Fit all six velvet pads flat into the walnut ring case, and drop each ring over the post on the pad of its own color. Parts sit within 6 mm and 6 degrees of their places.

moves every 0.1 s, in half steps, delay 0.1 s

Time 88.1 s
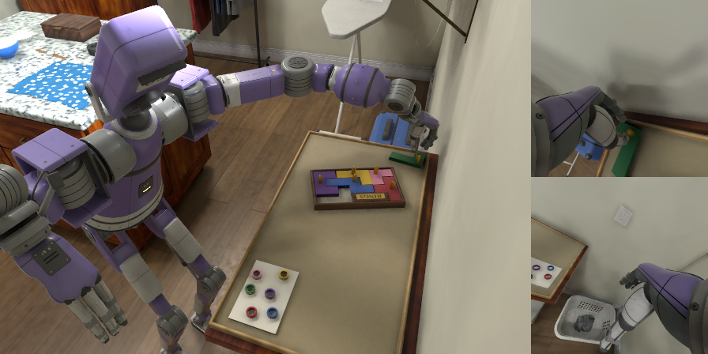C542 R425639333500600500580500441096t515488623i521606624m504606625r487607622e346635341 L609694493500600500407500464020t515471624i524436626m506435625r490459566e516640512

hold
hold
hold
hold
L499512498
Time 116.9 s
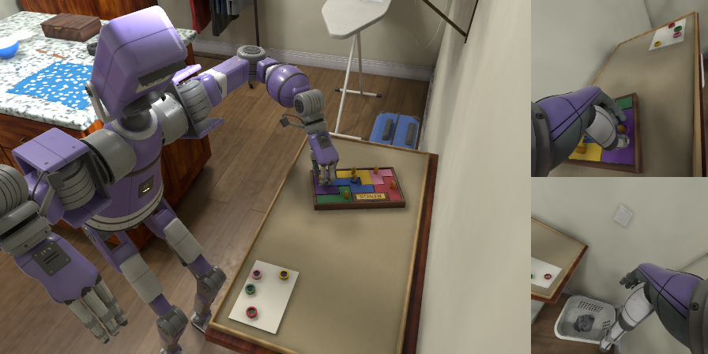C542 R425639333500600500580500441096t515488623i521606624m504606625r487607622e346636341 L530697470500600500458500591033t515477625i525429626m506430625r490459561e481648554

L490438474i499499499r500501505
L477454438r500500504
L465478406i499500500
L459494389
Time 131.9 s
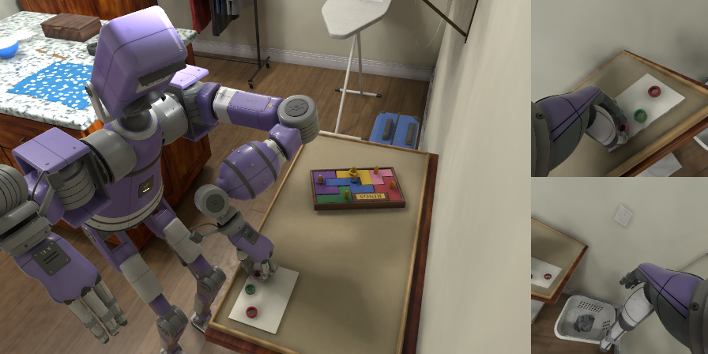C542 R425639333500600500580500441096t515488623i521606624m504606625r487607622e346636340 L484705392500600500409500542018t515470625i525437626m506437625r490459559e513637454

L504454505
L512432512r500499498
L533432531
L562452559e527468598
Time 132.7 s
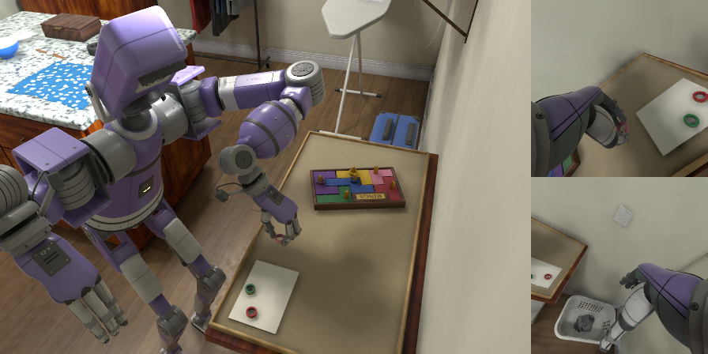C542 R425638333500600500580500441096t515488623i521606624m504606625r487607622e346636341 L504689412500600500409500542018t515470625i525437626m506437625r490458556e519628491

L591500587e479518635
L595500590e467522634
L595500590e458524620
L592500589e453524605
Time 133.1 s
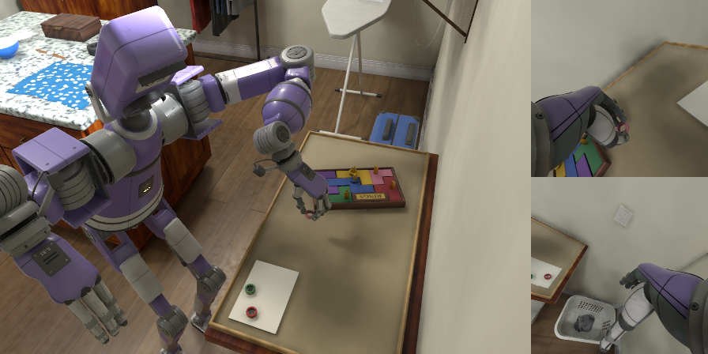C542 R425639333500600500580500441096t515488623i521606624m504606625r487607622e346636340 L527689433500600500409500542018t515470625i525437626m506437625r490458556e512633519

L591500587e452522588
L591500587
L592500589
L591502587
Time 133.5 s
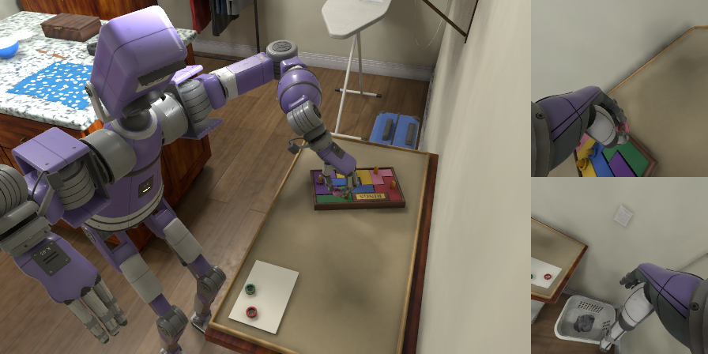C542 R425639333500600500580500441096t515488623i521606624m504606625r487607622e346636341 L544689450500600500409500542018t515470625i525437626m506437625r490458556e503637536

L595500590
L591500587
L584502582
L568506567
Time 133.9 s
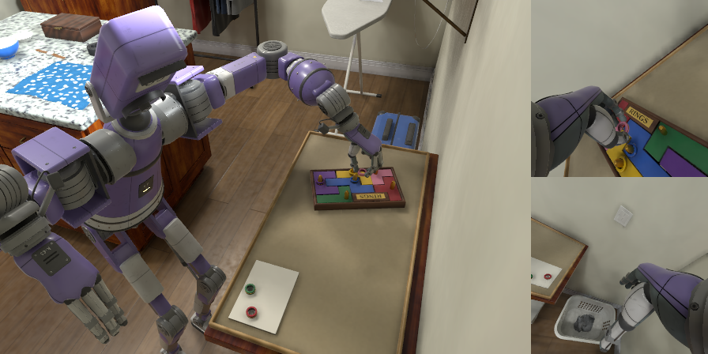C542 R425639333500600500580500441096t515488623i521606624m504606625r487607622e346636341 L566690471500600500409500542018t515470625i525437626m506437625r490458556e498640541

L547512546
L527518524
L512516510
hold
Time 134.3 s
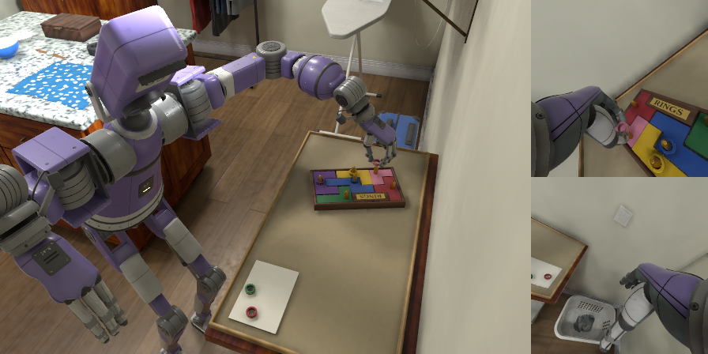C542 R425639333500600500580500441096t515488623i521606624m504606625r487607622e346636341 L573693478500600500409500542018t515470625i525437626m506437625r490458556e498640541

hold
hold
hold
hold
L500506500
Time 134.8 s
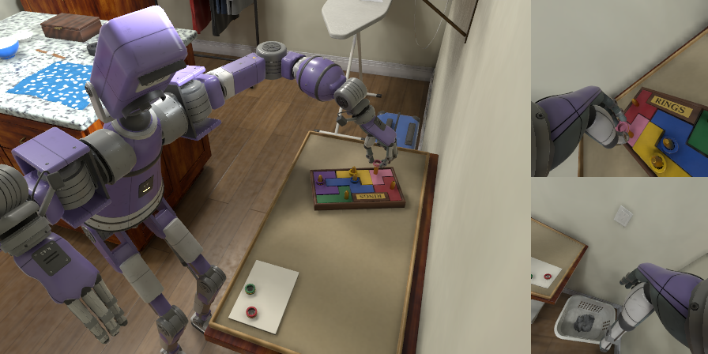C542 R425639333500600500580500441096t515488623i521606624m504606625r487607622e346636341 L573693478500600500409500542018t515470625i525437626m506437625r490458556e498640541

L501512502
L501520502
L500524500
L500528500
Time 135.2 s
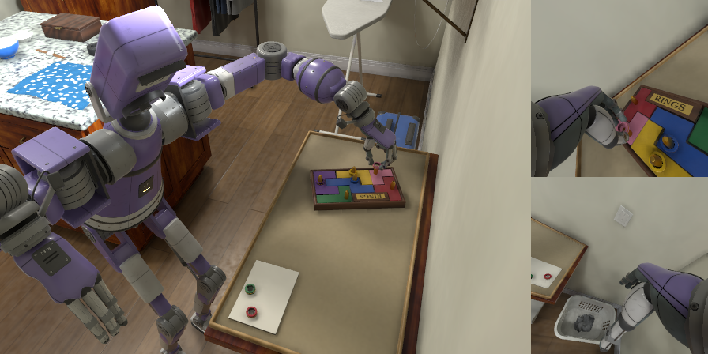C542 R425639333500600500580500441096t515488623i521606624m504606625r487607622e346636341 L573697479500600500409500542018t515470625i525437626m506437625r490458556e498641541

L500526500
L500520500
L500510500
L500504500
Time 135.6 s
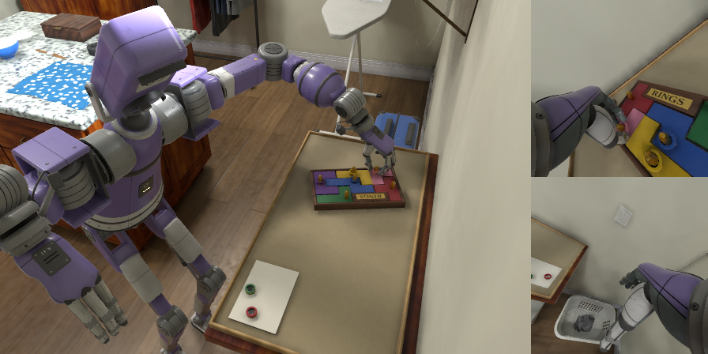C542 R425639333500600500580500441096t515488623i521606624m504606625r487607622e346636341 L574701479500600500409500542018t515470625i525437626m506437625r490458556e498641541

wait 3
Lt501494498i499504499m500503499
L500502500t500501500i500501500m500501500
Li500499500m500499500
Lt500501500i500498500m500498500
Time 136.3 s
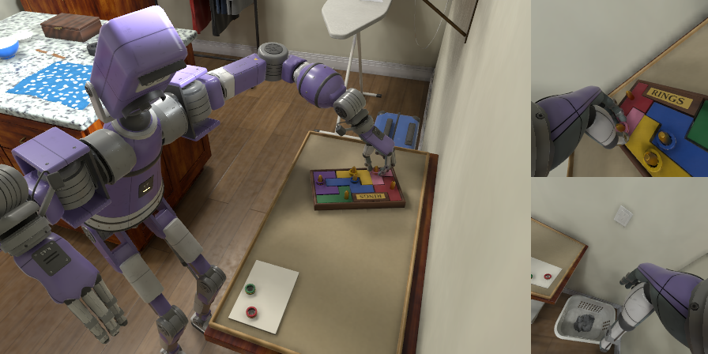C542 R425639333500600500580500441096t515488623i521606624m504606625r487607622e346636341 L574701479500600500409500542020t515471625i525437626m506436625r490458556e498641541

Lt500501500i500497500m500497500
L500498500t500502500i500497500m500497500
L500484500t500506500i500494500m500494500r500501504
L497466499i499495500r500501505
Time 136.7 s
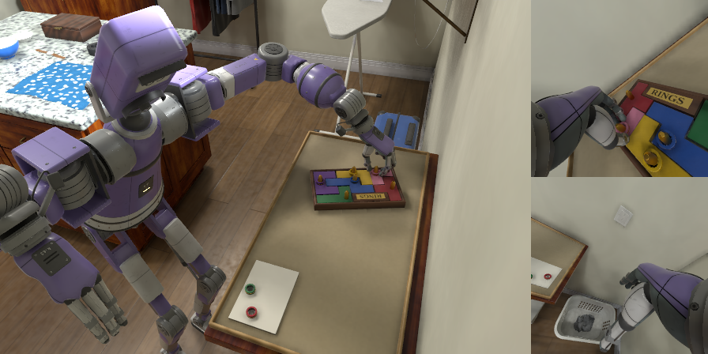C542 R425639333500600500580500441096t515488623i521606624m504606625r487607622e346636341 L574700479500600500409500542026t515474625i525432626m506432625r490458557e498641541

L490448489t500504500m500497500r500500507
L479440475500502500500r500501506
L455454444500504500500r500501505
L433478417501508502500
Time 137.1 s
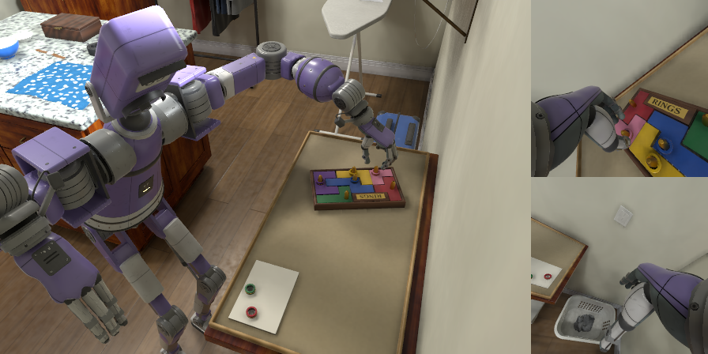C542 R425639333500600500580500441096t515488623i521606624m504606625r487607622e346636341 L568689473501600500410501544033t515478625i524429626m506429625r490460565e498640541

L422494402501508502500
L419498402500508500500
L420500403498508501500e532490465
L420502403498508501500e537482453
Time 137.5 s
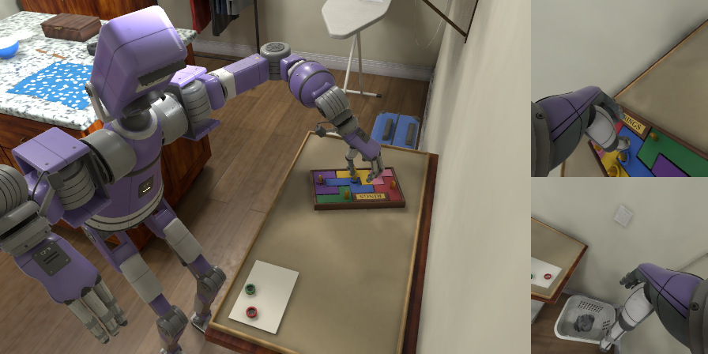C542 R425639333500600500580500441096t515488623i521606624m504606625r487607622e346636341 L553688454500600500412500548034t515478625i524429626m506429625r490460566e504639534

L421500405500508500500
L422500404501508502500
L422502404501506502500
L420500403498508501500
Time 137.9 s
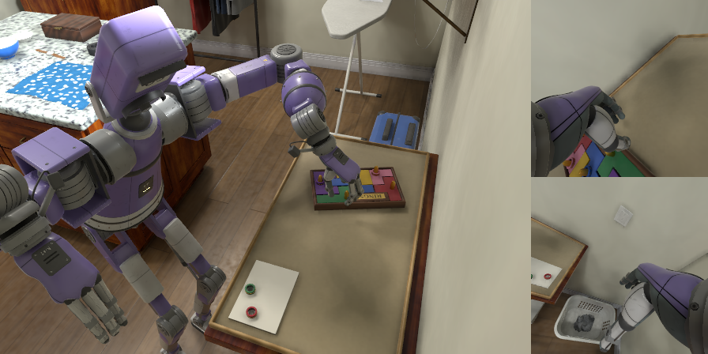C542 R425639333500600500580500441096t515488623i521606624m504606625r487607622e346636341 L534689430500600501416500554034t515478625i524429626m506429625r490460566e513635519

L420500403498508501500e535486398
L421500405500508500500e529482390
L422498402500508500500e522482385
L420500403500508500500e513490380
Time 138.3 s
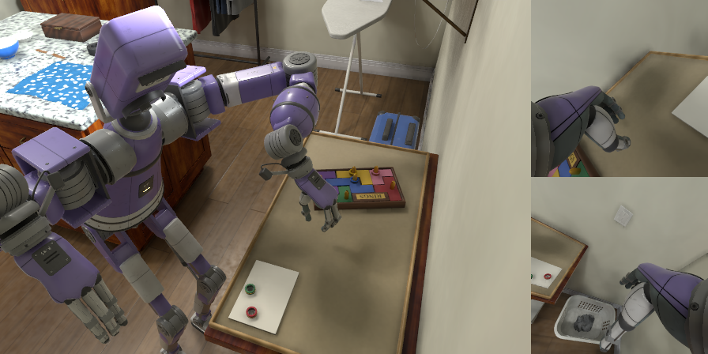C542 R425639333500600500580500441096t515488623i521606624m504606625r487607622e346635341 L518688412500600500419500558034t515478625i524429626m506429625r490460566e519632495

L421502405500508500500e502492381
Re502502499 L422500404498508501500e493496379
L422500402498508501500e482498380
L422502407500506500500e473502384
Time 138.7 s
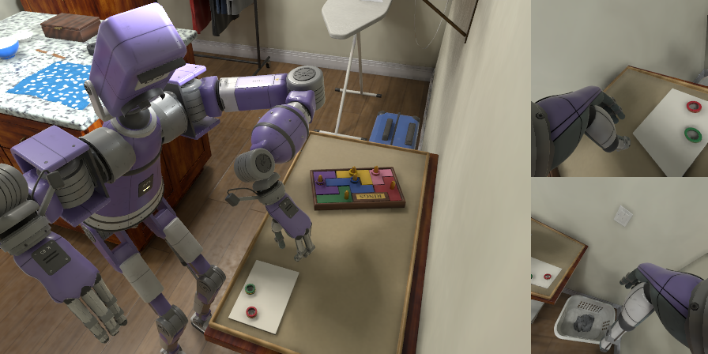C542 R425639333499600500580500441096t515488623i521606624m504606625r487607622e346636341 L501689390500600500422500563034t515478625i524429626m506429625r490460566e518631468

L422502407500508500500e464504389
L423516411500508500500e456510395
L445538433e466522425
L470552461498504501500e480532459
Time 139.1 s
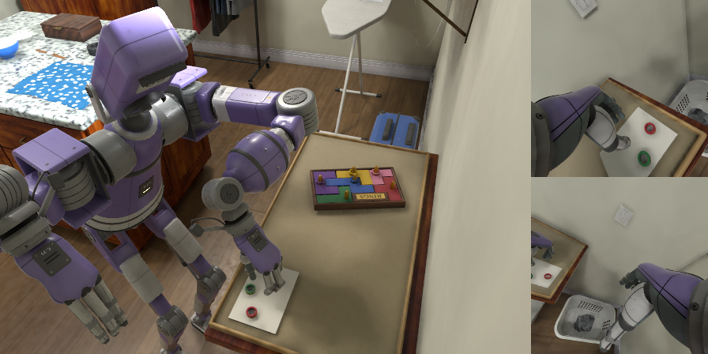C542 R425639333500600500580500441096t515488623i521606624m504606625r487607622e346635341 L483692369500600501425500566034t515478625i524429626m506429625r490460566e509633447

L486552485e490532480
L497530495
L498518501
L500506500
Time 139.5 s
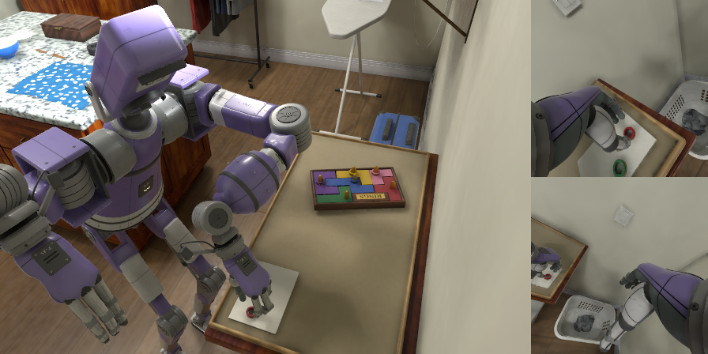C542 R425639333500600500580500441096t515488623i521606624m504606625r487607622e346635341 L482700367500600500426499567034t515478625i524429626m506429625r490460566e508638444

hold
hold
L501500502
hold
hold
